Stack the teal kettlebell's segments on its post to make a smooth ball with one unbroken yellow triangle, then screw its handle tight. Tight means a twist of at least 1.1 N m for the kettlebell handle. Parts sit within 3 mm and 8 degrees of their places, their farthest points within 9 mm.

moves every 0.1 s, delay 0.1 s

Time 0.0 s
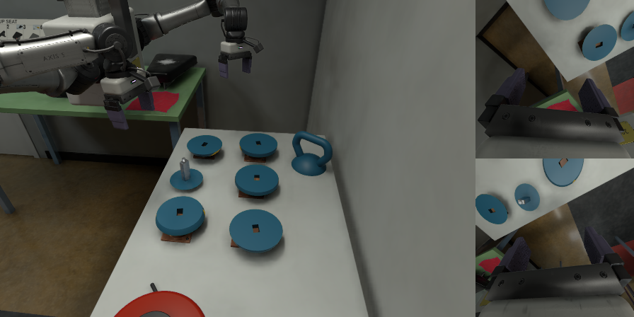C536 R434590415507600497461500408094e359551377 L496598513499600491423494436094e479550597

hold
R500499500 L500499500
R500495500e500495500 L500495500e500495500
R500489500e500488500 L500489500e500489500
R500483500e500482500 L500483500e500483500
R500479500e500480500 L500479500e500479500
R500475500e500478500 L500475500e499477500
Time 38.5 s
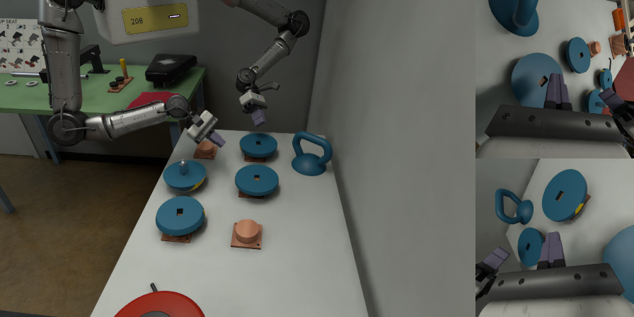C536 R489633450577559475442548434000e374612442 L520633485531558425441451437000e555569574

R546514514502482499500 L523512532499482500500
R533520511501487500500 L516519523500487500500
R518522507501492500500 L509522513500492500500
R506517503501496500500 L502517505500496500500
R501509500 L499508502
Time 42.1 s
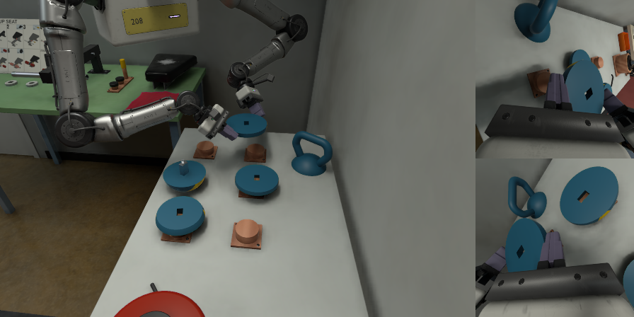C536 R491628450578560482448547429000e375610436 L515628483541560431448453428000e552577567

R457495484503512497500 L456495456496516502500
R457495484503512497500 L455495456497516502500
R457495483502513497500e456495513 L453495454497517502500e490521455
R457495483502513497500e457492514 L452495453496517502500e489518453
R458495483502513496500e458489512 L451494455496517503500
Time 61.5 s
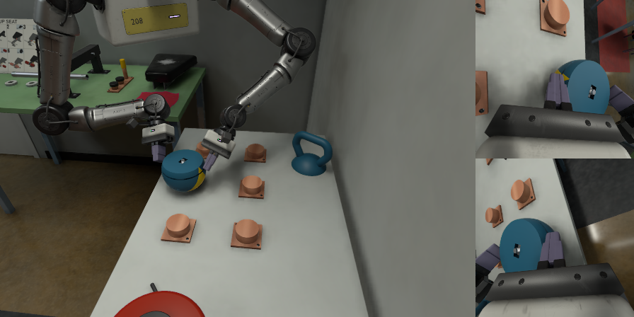C536 R435642440508567426410536523000e350613463 L474642429455566441411463527000e548572504

R497501501 L503501499
R491501502 L508501498
R487500503 L511500496
R489499502 L508500497
L503499498
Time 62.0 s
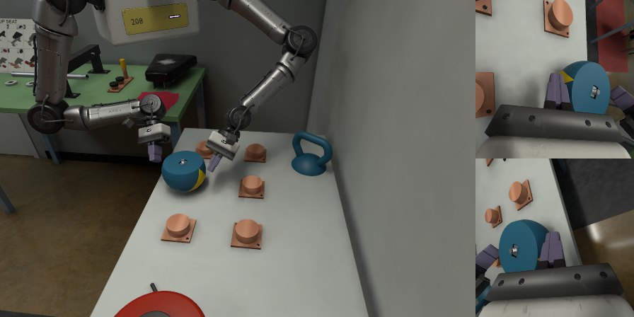C536 R431642441509566426410537522000e346612463 L477643428454566441411462527000e549570503

L501500500
R500500500
hold
hold
R495499501 L504496501504497501500
R489498503 L509491501508494501510
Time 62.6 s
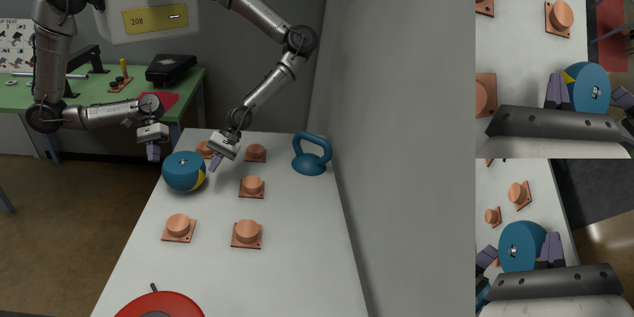C536 R431642441509566426410537522000e346612463 L477643428454566441411462527000e549570503

R481496505499499500500 L516485502515489502506
R476496507499498501510 L521482504522483503508
R476497508498495501508 L527480507527474506500e511459489
R482498507496492501515 L530481510530467507508e511467498
R490501505495489502500 L533485514529463507500e510477505
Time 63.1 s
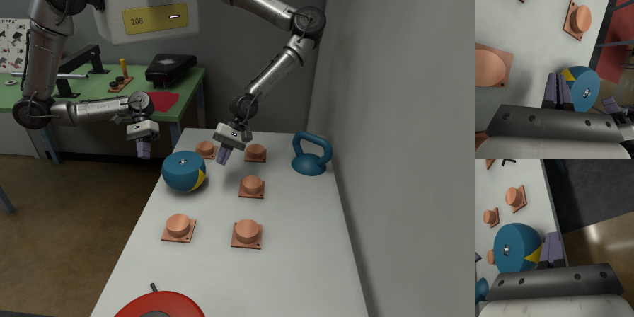C536 R421641443511565425409537518000e336607462 L486635429464580452412454491002e554554498

R497503503494486502525 L533487515528461505514
R503504502493484502500 L534490516526459503500
R506505502492483503524 L532491516524458501505
R508505501492483503500 L533494518522457499500
R508505501492484503523 L533494517520457497505e505491506
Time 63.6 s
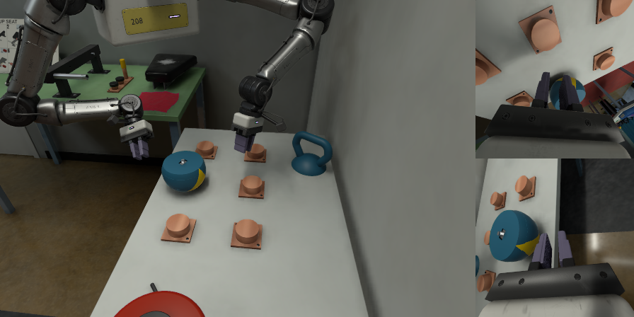C536 R420642445528557423406534491020e330602457 L504629438482595476451470418021e559545502

R508504501493484503500 L534495516517457495500e504492505
R509504501493484502514 L534495516515456495505e505493508
R509505501493484502500 L534496516510455496500e507496514
R509505502493484502509 L534496515506455497505
R509504501493485502500 L534498514503456499500
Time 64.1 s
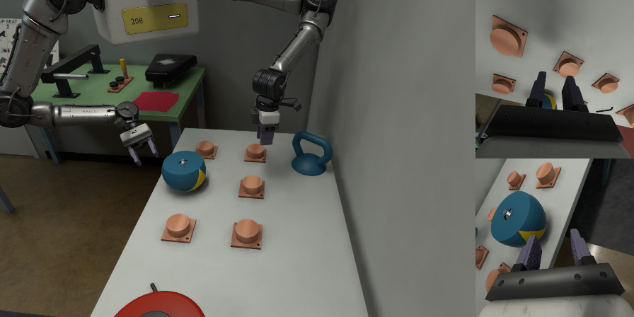C536 R424645446548548427412526460052e329599450 L521626446498600498526498403031e562542508

R510504501493485503509 L533499513501456500505
R510505501493485503500 L534499513500456500500e508499525
R510505501493485502508 L534499513500456500504
R510505501494485502500 L535499513500456500500
R510504501494485502509 L534501513500456500505
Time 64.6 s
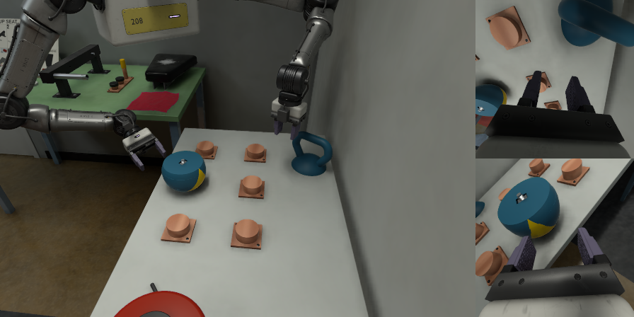C536 R429647446565542437426515434077e330598445 L539625453500600500588500452045e567542521

R509504501494486502500 L535501513500456500500
R509504501493486502505 L533500513500456500503e504497519
R508504501494488502500 L529500511500456500500
R507503501496490502500 L524499508500456500500
R504502500497493501500 L517500507501461500500
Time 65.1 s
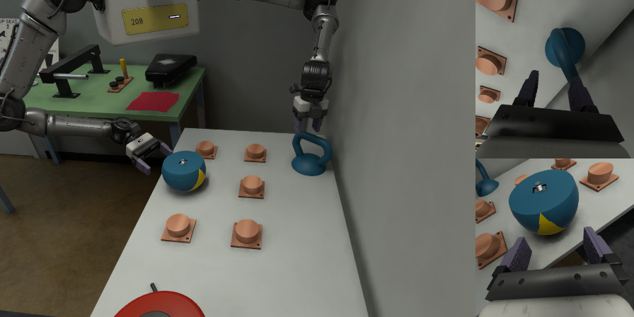C536 R434649447578538450445504417091e331596439 L556625460500600499595500530053e569542532

R503502500498495501500 L511500504501468500500
R502501500499497501500 L506500502500477500500
R501500500499499500503 L503500501500485499500
R500500501 L501500501500492499500
R500501501500500500500 L500500500500497500500
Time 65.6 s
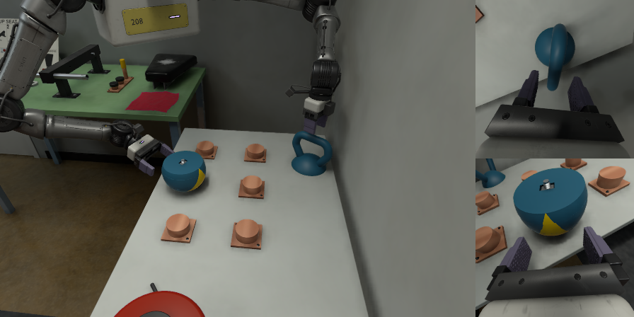C536 R436650447581537455452500412091e332596437 L562625462500600500568500574053e569543535

R500500500 L500500500
hold
hold
hold
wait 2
L500509500
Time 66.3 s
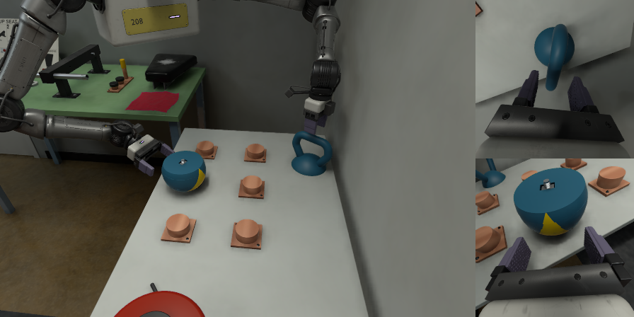C536 R436650447581537455452500412094e332596437 L562625462500600500566500575053e569543535

L500519500500499500494
L500528500e497510491
Re502498497 L500531500500500500491
L500526499
L500518500
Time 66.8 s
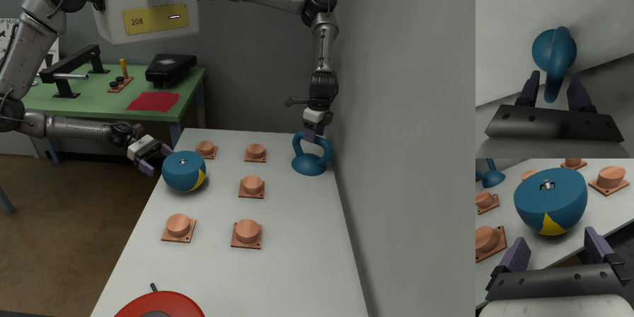C536 R436650447581537455452500412094e332595437 L562635462500600500565500576045e568547532

L500509500
hold
hold
L500499500500500500460
L500500500500500500460
L500500500500500500460
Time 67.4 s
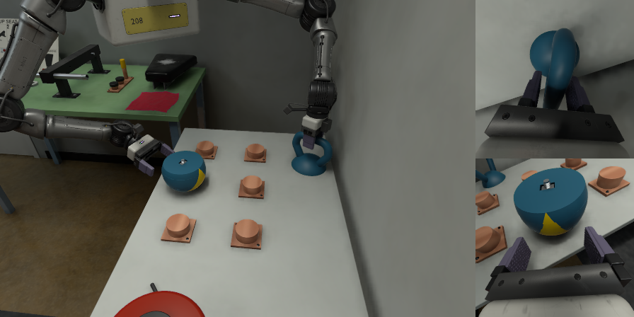C536 R436650447581537455452500412094e333595436 L562640462500600500565500576044e567550531

hold
L500500500500500500460
hold
hold
hold
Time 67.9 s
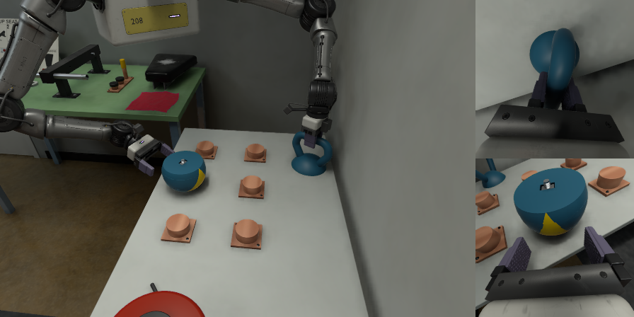C536 R436650447581537455452500412094e333595436 L562640462500600500565500576027e567550531

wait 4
L500495500
L500488500
L501472499500501500500
L503454497499504500500
L504436495499506499500
L501433496499507499500
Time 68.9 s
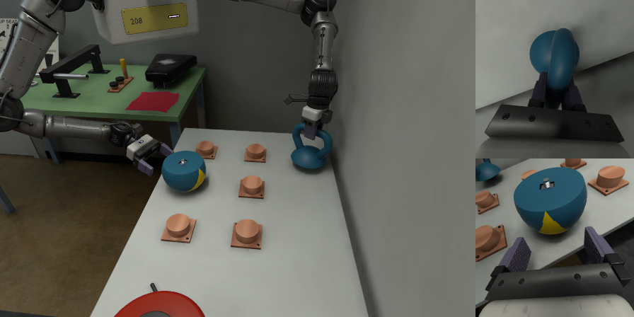C536 R435650447581537455452500412094e333595436 L561630463499600501568500573027e568546533

L489445494499507500500e504478505
L474463492499507500500e502485497
L458478488499507500500e499493484
L449488485499507500500e497501477
L445494484499507500500e495505471
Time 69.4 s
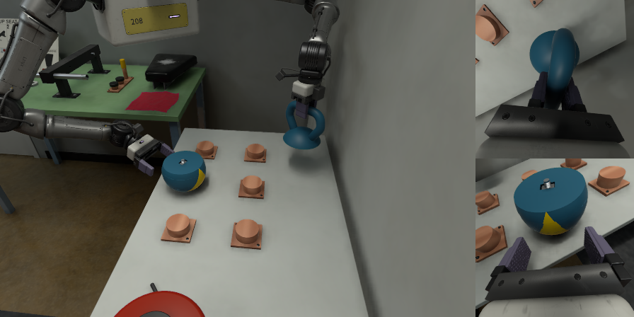C536 R436650447581537455452500412094e333595436 L549611460501600501577499564027e570537534

L445495485499507501500e494504469
L446495486500506501500e492502465
L446495486500506500500e489505462
L446495486500506500500e487507462
L445495486499507500500e484507460
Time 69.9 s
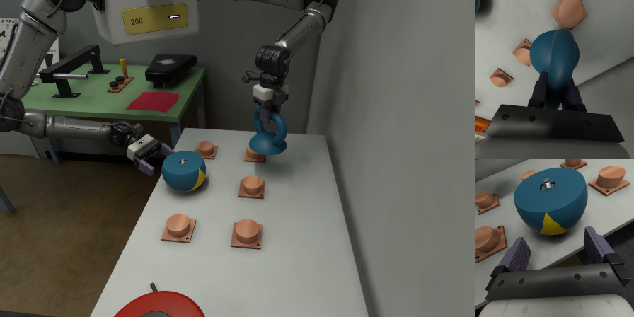C536 R436650447581537455452500412094e333595436 L520611452501600500583499555027e566540517

L446495487500506500500e480508458
L446495486500506500500e477508457
L445495486500506501500e474506457
L445495486499507501500e471507458
L445495486500507500500e468506458
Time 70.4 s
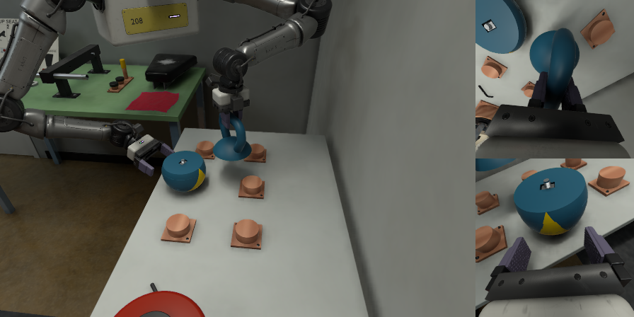C536 R436650447581537455452500412094e333595436 L491612445500600500589500546027e555546496

L446495486500506500500e465505459
L445495486499506501500e462504461
L447495487499506501500e461505465
L456495489500505500500e466504472
L468495491500504500500e474501480
